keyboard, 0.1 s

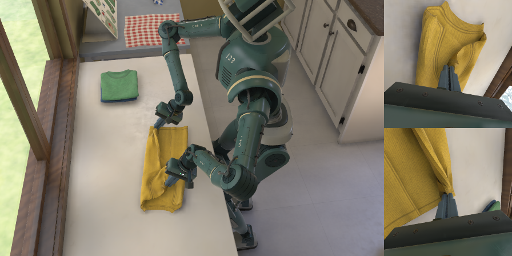R -152 1266 1229, -57 82 3, -82 -57 2, 2. L -89 1264 919, -50 86 3, -86 -50 3, 2. Base. Camera 2053, 0 72 69, 100 0 0

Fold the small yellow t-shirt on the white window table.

R> x2 L> x2
